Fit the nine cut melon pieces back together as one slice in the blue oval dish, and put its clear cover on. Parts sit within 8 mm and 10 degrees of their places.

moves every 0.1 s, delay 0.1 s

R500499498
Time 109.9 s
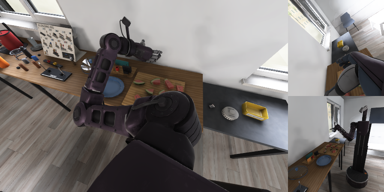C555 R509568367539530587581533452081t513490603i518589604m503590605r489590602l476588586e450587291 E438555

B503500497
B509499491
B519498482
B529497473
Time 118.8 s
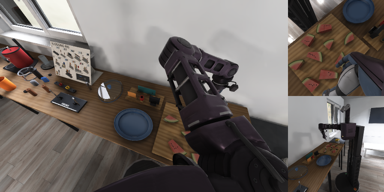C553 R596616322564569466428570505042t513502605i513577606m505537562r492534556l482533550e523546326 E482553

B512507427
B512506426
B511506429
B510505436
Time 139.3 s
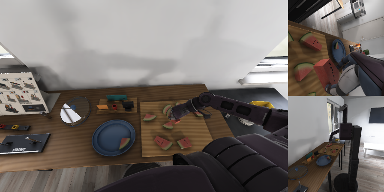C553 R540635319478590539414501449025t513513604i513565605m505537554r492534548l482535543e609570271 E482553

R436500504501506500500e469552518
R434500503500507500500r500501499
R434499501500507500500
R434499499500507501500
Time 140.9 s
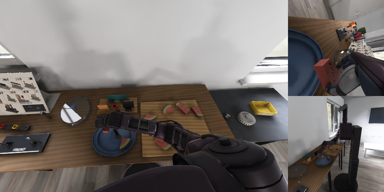C553 R443646308493589545401501484026t513513604i513565605m505538553r492535547l482535543e533619286 E482553

R499523498500502500500
hold
hold
hold
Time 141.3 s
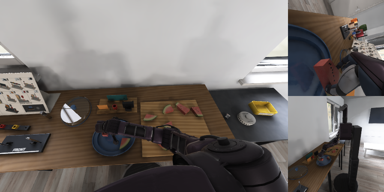C553 R441656307494589545401500487026t513513604i513565605m505538553r492535547l482535543e531621282 E482553

hold
R501505499
R502511498501499500500
R503515497
R502514497
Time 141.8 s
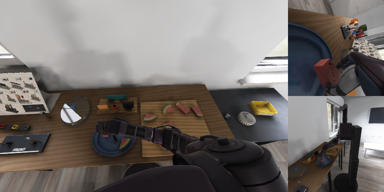C553 R441658307494589545401500487026t513513604i513565605m505538553r492535547l482535543e532621282 E482553

R501513498501500500500
R500511499
R499509499
R499508499t500509499i501492499
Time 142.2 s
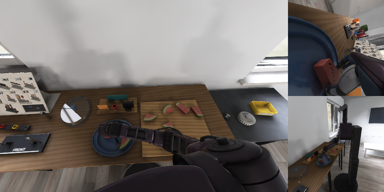C553 R442664306494588546401500486026t513513604i513565605m505538553r492535547l482535543e533622280 E482553

Rt500503500i500497500
Rt500499500i500501500
Rt500497500i500503500
R500499500t500495500i500505500
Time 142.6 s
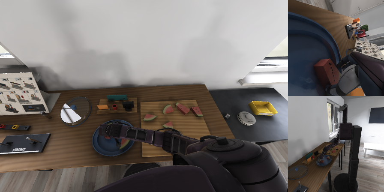C553 R442666306494588546401500486027t513512605i513566605m505538553r492535547l482535543e532622279 E482553

Rt500492500i500507500m500499504r500500503l500499503
Rt500494500i500505500m500500505r500499503
Rt500497500m500500505r500499506l501498505
R500491499500501500500m500500505l500500503
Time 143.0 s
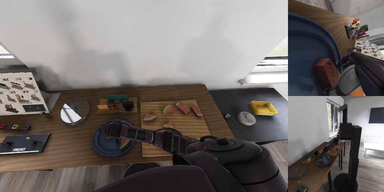C553 R442666306494588546401500486037t513505605i513573605m505537556r492535549l482534545e532622279 E482553

R501475499500503500500m500499504r500499504l500500502
R512464500501507500500t500497500i500504500r500500502l500500501
R531464502502513500500m500500502r500500502l500500501
R548473502502517500500l500500501
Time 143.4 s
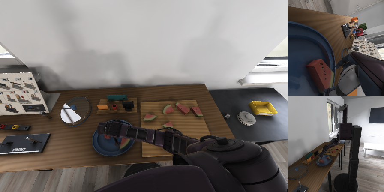C553 R444657306496588547400500491039t513504605i513574605m505536561r492534554l482534548e534622279 E482553

R557485501503519500500
R562495498503519499500l501499501
R563500496503519499500
R562501495503519499500
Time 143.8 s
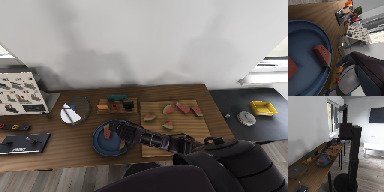C553 R466649307508587549401500516043t513501605i513577605m505537563r492534555l482534549e550624272 E482553

R561501493503519499500
R561501491502518498500
R561501490502519498500e543485471
R561501489503519498500e538483463
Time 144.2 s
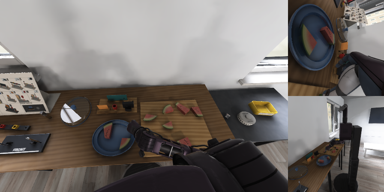C553 R492649305521585548409500540043t513501604i513577605m505537563r492534556l482533550e568621259 E482553

R561501488503519498500e535480456
R560501486502519498500
R560501485502519497500
R561501485502519497500e528469459
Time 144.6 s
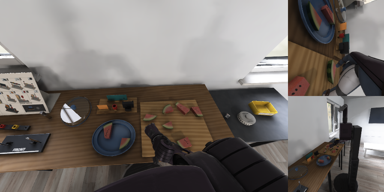C553 R517649300535583543422499563043t513501604i513577605m505537563r492534556l482533550e583613244 E482553

R560502484502519497500e524467459
R559504482502519497500
R558506482502518497500
R551510485501516497500
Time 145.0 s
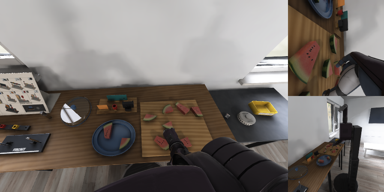C553 R543650293547581535442500581043t513501604i513577605m505537563r492534556l482533550e594599230 E482553

R537515489500513497500
R522514493500509498500
R509508496
hold
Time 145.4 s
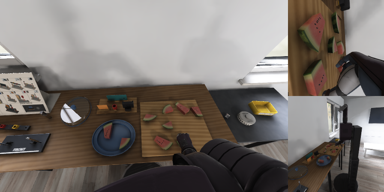C553 R559655288555579526457500590043t513501604i513577605m505537563r492534556l482533550e597592223 E482553

hold
hold
R498511502500501499500
R498521502
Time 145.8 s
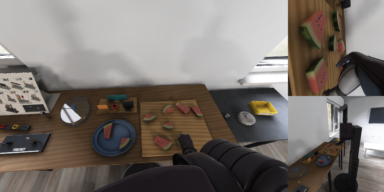C553 R560656288556579526458500591043t513501604i513577605m505537563r492534556l482533550e597591222 E482553

R498522502
R498517501t500505500i500495500
R499511500
R499507500i500495500
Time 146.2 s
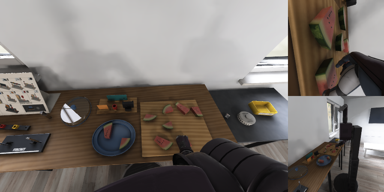C553 R560664288556579525459500591039t513504605i513575605m505537563r492534556l482533550e593596222 E482553

Rt500503500i500497500
Ri500496500m500500499
R499500501t500507500i500491500m500500498r500500498l500500499
Rt500501500i500498500m500500499r499500500l500500501
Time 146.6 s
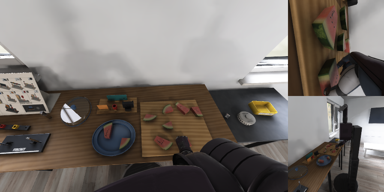C553 R560665288556579525459500591033t513507605i513570605m505537562r492534556l482533550e593597222 E482553

Ri500502500m500500501l500500501
Ri500504500r500500501
Rt500504500i500495500
Rt500505500i500495500
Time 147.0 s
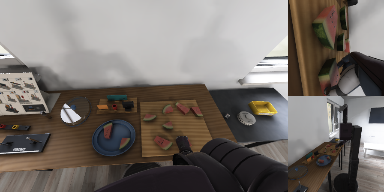C553 R560665288556579525459500591032t513508605i513570605m505537562r492534556l482533550e593597222 E482553

Rt500505500i500495500
hold
Rt501508499i501493499m500500498r500500498l500500498
Rt501511499i501489499m500500497
Rr500500497l501500498
R499496501t500512499i501488499m500500497l501500498
R498491501r500500498e505496503
